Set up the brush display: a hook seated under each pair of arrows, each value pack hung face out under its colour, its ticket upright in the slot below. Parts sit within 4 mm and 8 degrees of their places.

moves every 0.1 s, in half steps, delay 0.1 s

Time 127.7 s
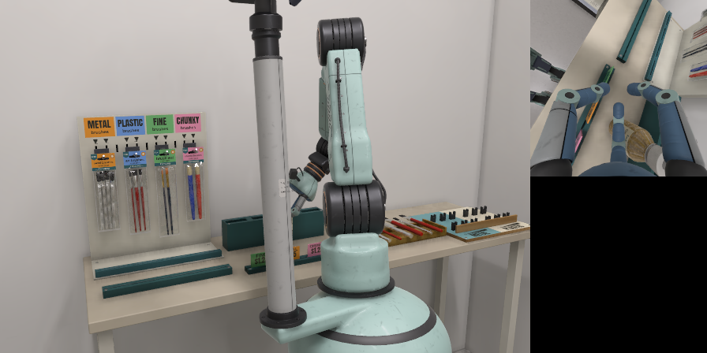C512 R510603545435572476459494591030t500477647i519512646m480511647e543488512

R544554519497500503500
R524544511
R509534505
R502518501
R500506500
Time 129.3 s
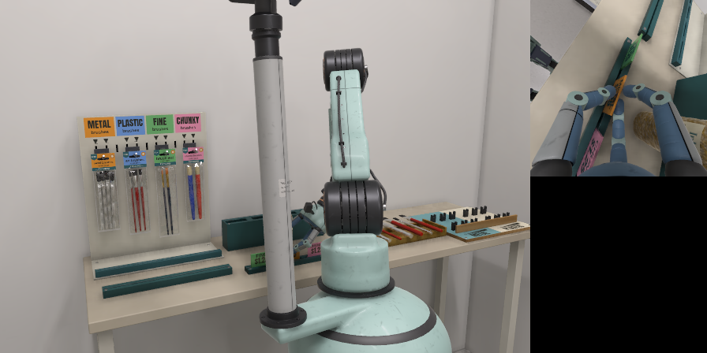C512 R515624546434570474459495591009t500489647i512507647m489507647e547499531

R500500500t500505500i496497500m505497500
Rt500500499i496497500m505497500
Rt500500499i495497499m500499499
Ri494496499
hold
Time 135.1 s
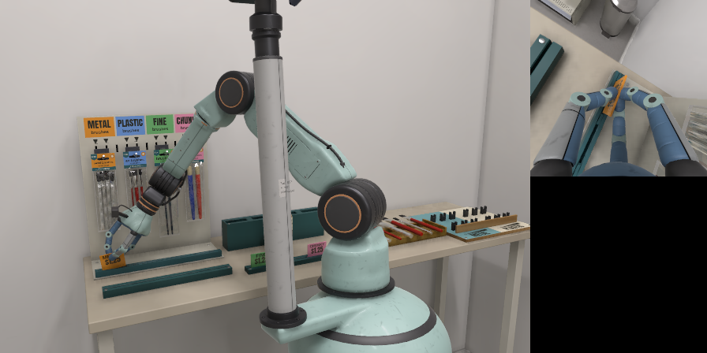C512 R392622530441578479459494591000t500490646i506504646m495504645e485513513

R503510503495500509500
R503510503497500510500
R504508501497500510500
R504506501
R501504502
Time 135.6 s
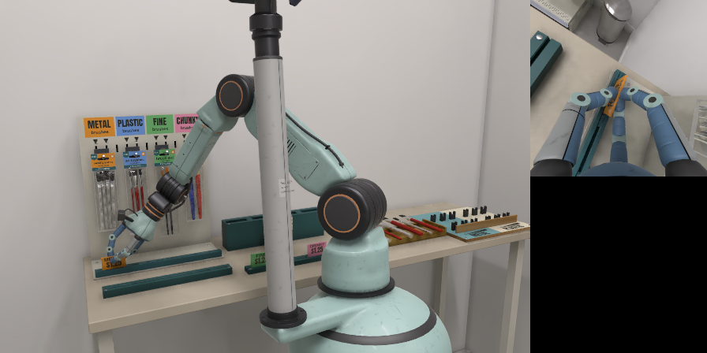C512 R393624530435572476459493591000t500490646i506504646m495504645e485514516

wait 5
Rt500509496i490494494m510494494
Rt500500501i499500500m501500500
Rt500498500i502501500m498501500
Rt500496499i503502499m497502499
Ri503501499m497501499
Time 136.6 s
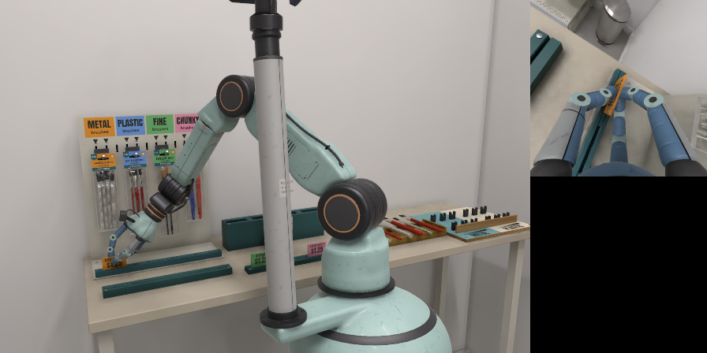C512 R393624531435572476459493591004t500488647i508505646m494505646e485515516

hold
Ri503501501m496501501
hold
Ri502501501m497501501
Rt500500501m498501501
hold
Ri501500500
Rm499500500
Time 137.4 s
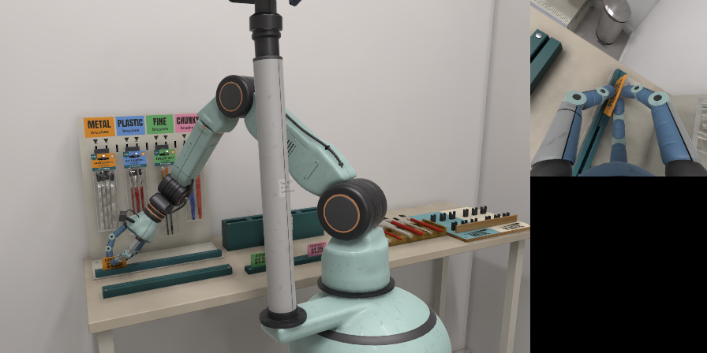C512 R393625531435572476459493591013t500485647i512507646m488507647e485515516

R502488501t500492500i508504500m492504500
R506466502
R516448494
R532440478
R554450472i501501500
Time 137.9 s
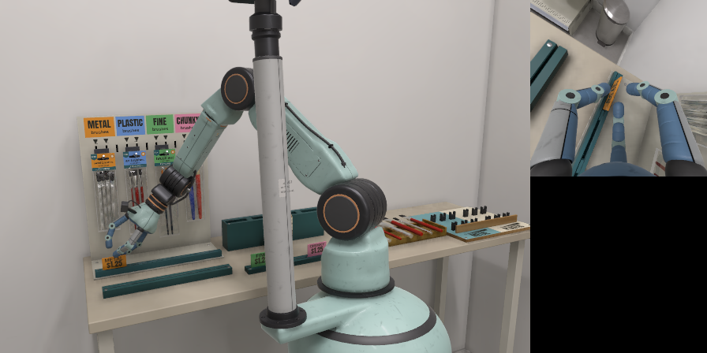C512 R397615529435572476459493591029t500477647i520511647m480511646e490507513

R580466478
R597482491
R603494503498498499500
R605500510
R603502510
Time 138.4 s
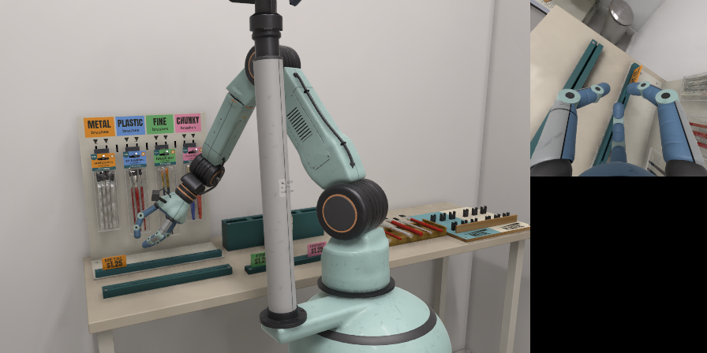C512 R422610527435572476459493591030t500477647i520511647m480511647e506496510

R605500510
R605500512
R607502513
R607502511
R607500513500500500500
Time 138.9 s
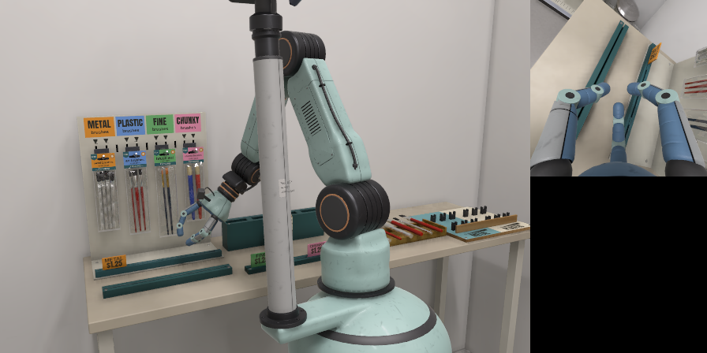C512 R454609530434571476459493591030t500477647i520511647m480511647e520490509

R603500512
R604502514
R605502519
R603502524
R602502528
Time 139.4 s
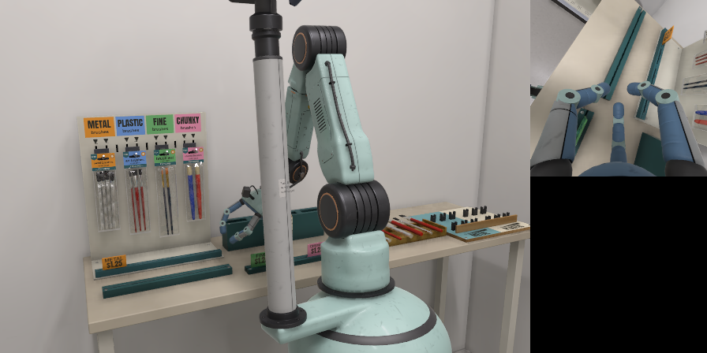C512 R482609534434571476459493591030t500477647i520511646m480511647e531487509

R602502535
R601502538
R598502542
R600502544499500498500
R597502545
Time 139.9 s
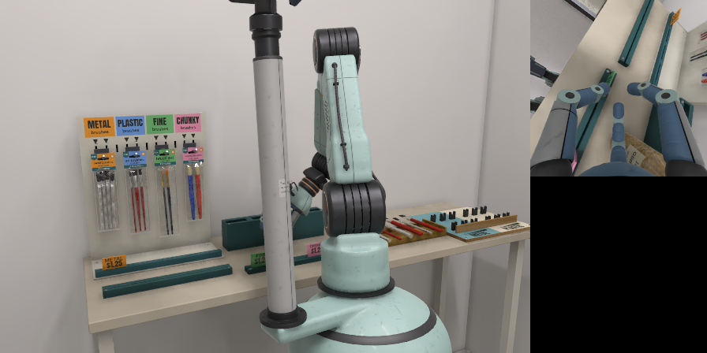C512 R509609544434571476460494591030t500477647i520511646m480511647e542489515

R598502544
R598502544
R598502544
R600502544498498499500
R599502546
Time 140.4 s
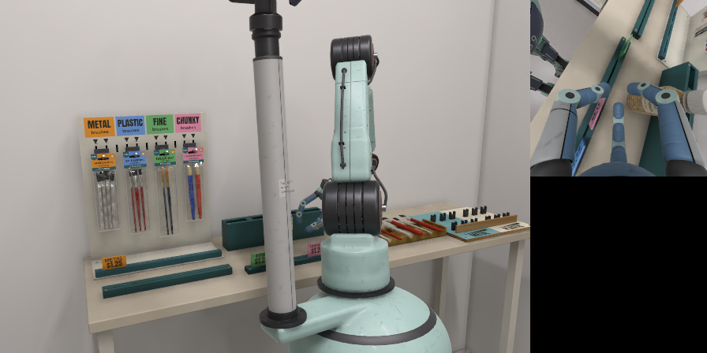C512 R533609554434570475459494591030t500477647i520511646m480511647e554494523

R597504545
R596504543
R587506538
R570514531
R548522521
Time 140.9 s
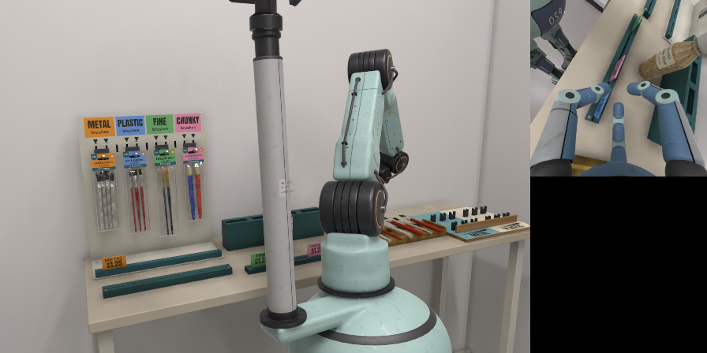C512 R556611564434570474459494591030t500477647i520512646m480511647e566502531

R524528511
R507524504
hold
R500502500
hold
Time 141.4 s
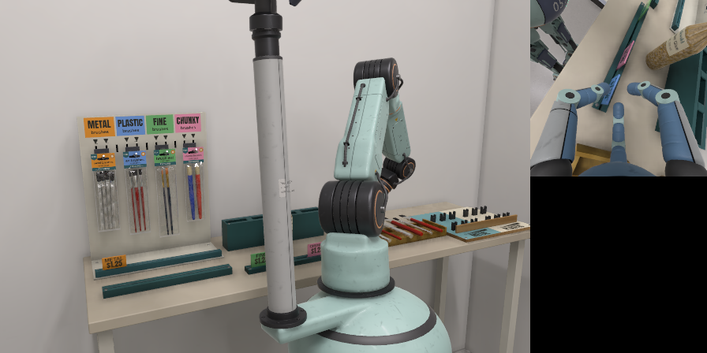C512 R559615566434571474459494591030t500477647i520512647m480511647e569505534

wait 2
R496512499t500506500i496498500m504498500
R491524495
R489534495t500506500i496498500m504498500
R487538494t500506500i496497500m504498500
R489532495t500506500i496497500m504498500
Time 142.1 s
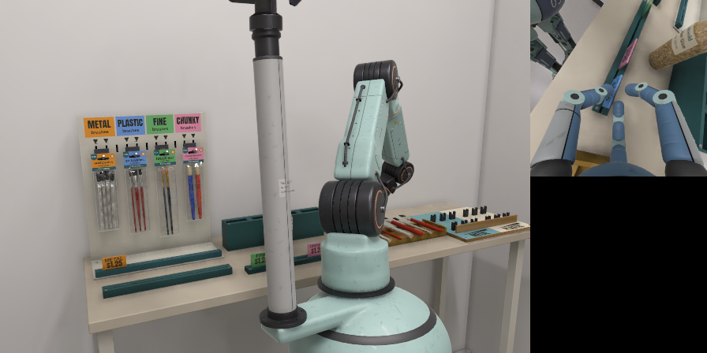C512 R557622565434570474459495591018t500485647i516509647m484509647e570508536

R493520496t500506500i496497500m504497500
R496510499t500506500i495498500m505497500
Rt500506500i495498500m505497500
Rt500500499i500500499m505497500
Rt500505497i496496497m504497497
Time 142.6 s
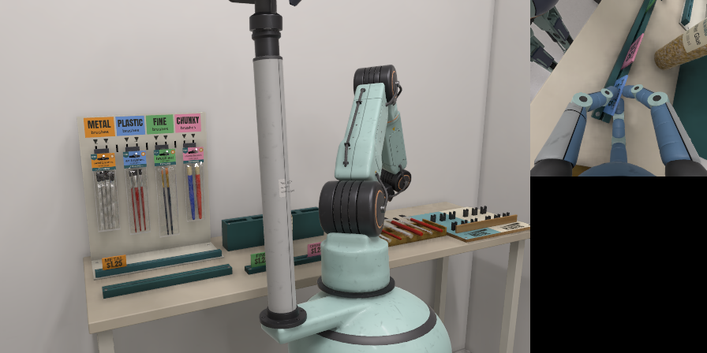C512 R556624564434570474459494591008t500491648i511508648m489507647e570509538

Rt500512493i488491492m511493492
Rt500518490i481487488m517489487
Rt500519489i481487487m518488487
Ri485487488m516488488
Ri486487489
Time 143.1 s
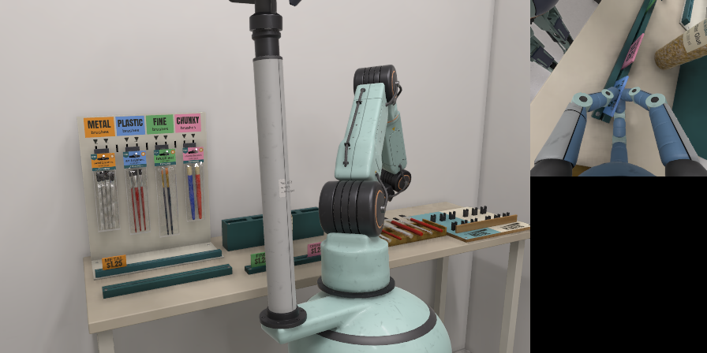C512 R556625564434571474459495591001t500492646i506506645m494505645e570509538

Rm515487489
R502498501
R500486500i487486490m514487489
R500472500
R498456499
R493444496
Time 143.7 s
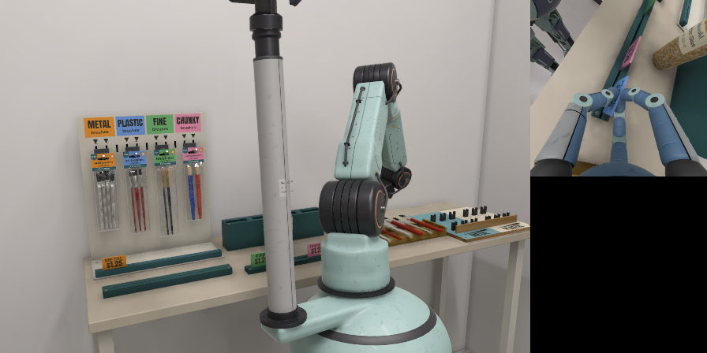C512 R556619564434571474459494591000t500492646i506506645m494505645e568506535

R469442485
R441452474500500500500i488485489m513486488
R418472465501500498500
R410490459
R406500458502500501500
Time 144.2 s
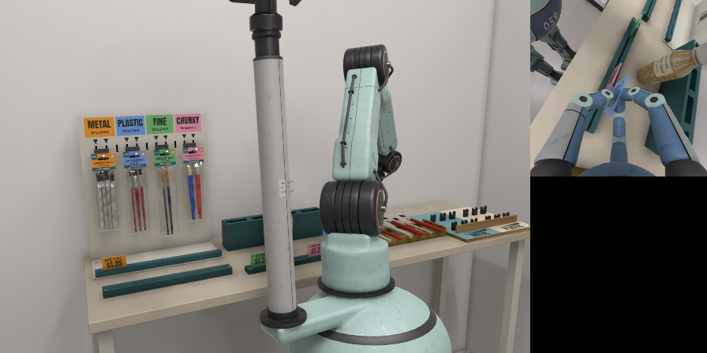C512 R542609558435572475459494591000t500492647i506505645m494505645e557495524

R404502457502500499500t500519489i489485490m512486489
R404500457
R406500458502500501500
R404500457502500501500
R406500458
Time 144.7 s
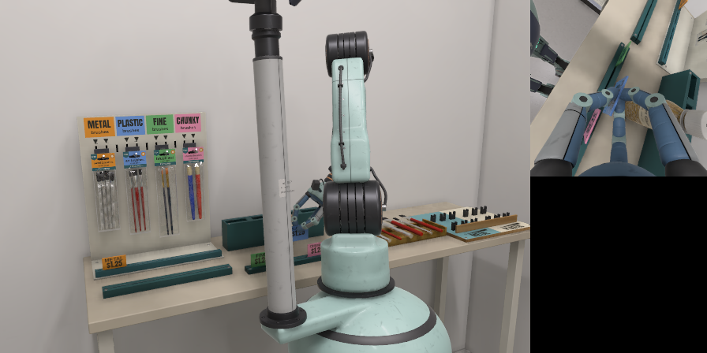C512 R516609547436573476459493591000t500491647i506505645m494505645e544489515

R404500457502500499500i490485490m511485490
R404500459
R403500461502500501500
R403500467502500501500
R399500474
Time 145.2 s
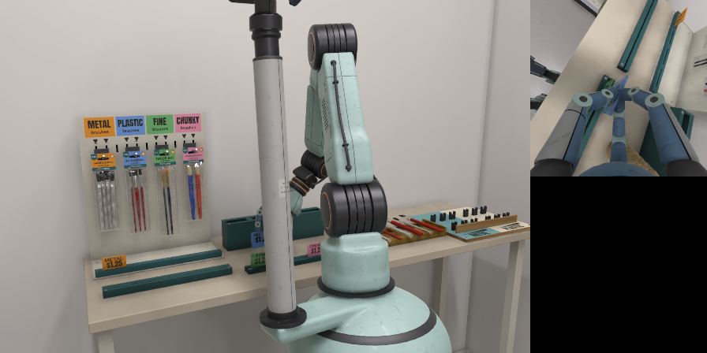C512 R490609536437575477458492591000t500491647i506505645m494505645e534486507

R395502481502500501500t500520488i491485491m510485490
R397502490
R394500498502500501500
R393502504502500499500
R393502508
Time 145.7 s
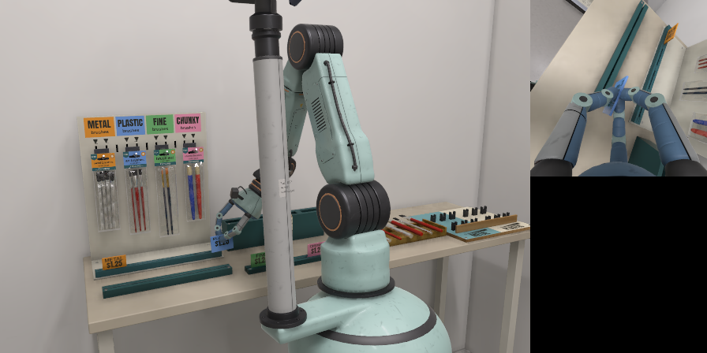C512 R462610532439576478458492590000t500491647i506505645m494505645e523488508

R395502509
R393502508502500501500
R393502508i492485492m509484491
R393504510502500501500
R400510512
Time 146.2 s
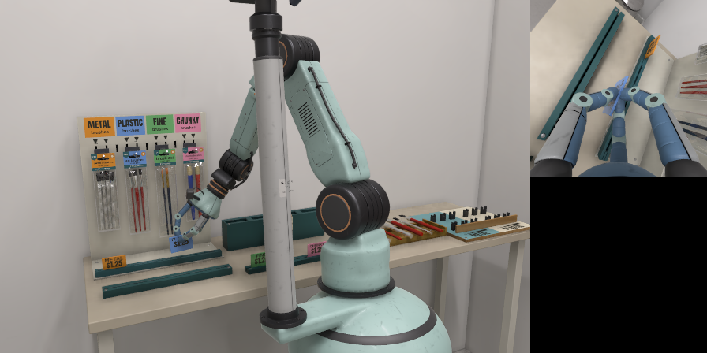C512 R434611534440577479457491590000t500491647i506505645m493504645e509495511

R411514513502500501500t500521487i493485492
R427522514
R448528514502502501500
R469526514
R483518509
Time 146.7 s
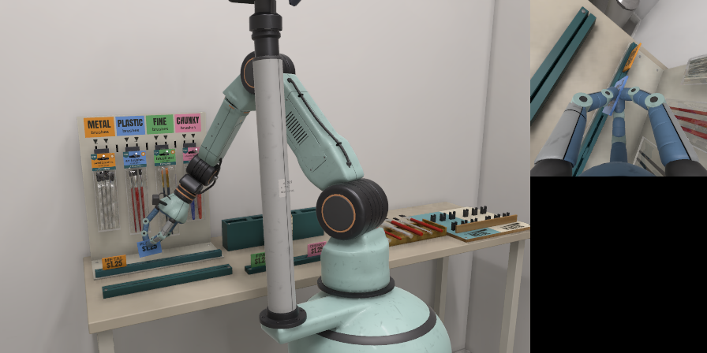C512 R414616538440578480457490590000t500491647i506505645m493504645e498503515

R493510504
hold
hold
hold
hold
R498504499498494499500
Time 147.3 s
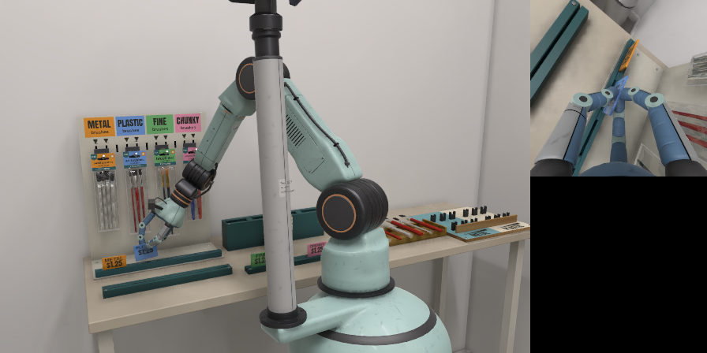C512 R413618539440578481458490590000t500491647i506505645m493504645e497504516

R498508499498490499500
R500512500498494499500
R500510500
R498510499
hold
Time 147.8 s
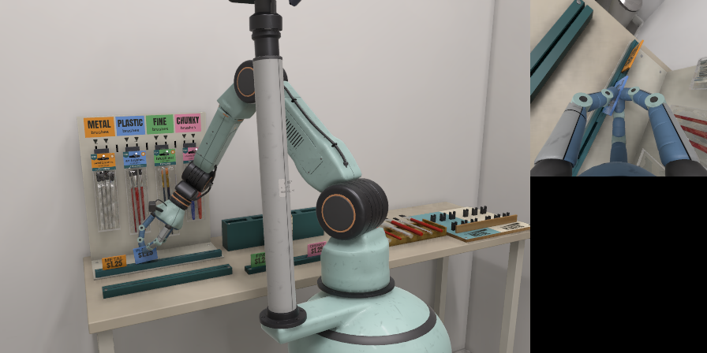C512 R413620538441577477454491588000t500491647i506505645m493504645e495507518

R496504499
R496502499499500502500
R498504499499500504500
R502508501498500506500t500522486i494485492m508484491
R503510503496500507500
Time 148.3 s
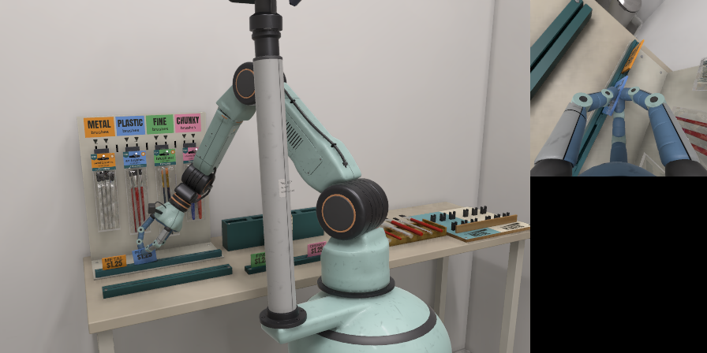C512 R412622538439576476454491588000t500491647i506505645m493504645e495508519

R503512505495498509500
R503512505495498509500
R503510503495500509500
R504506501498500506500
hold
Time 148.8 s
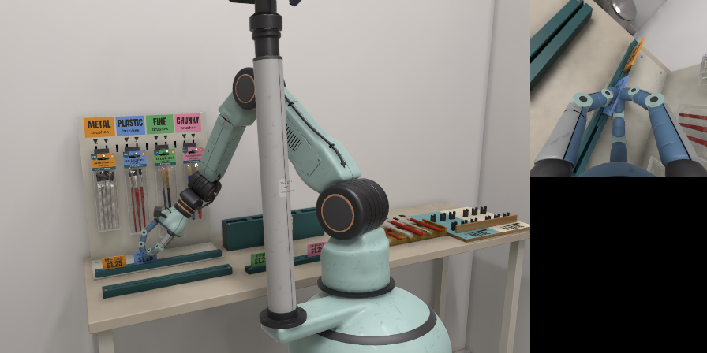C512 R413624539434570473454491588000t500491647i506505645m493504645e494510522

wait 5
Rt500512494i496494497m505494496
Rt500499500i499500500m501500500
Rt500498500i502501500m498501500
Rt500496500i504501500m496501500
Ri504501500m496501500
